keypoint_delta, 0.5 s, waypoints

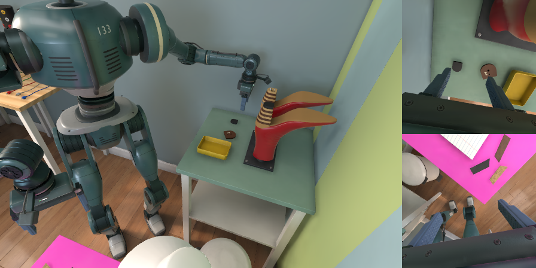R -335 531 299, 0 100 0, -84 0 -54, 110. L 232 581 937, 0 100 1, -35 1 -94, 70. Base. Camera 731, 2 64 77, 100 -3 0

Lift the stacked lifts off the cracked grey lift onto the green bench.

L554341420501500501501500501 B500500500
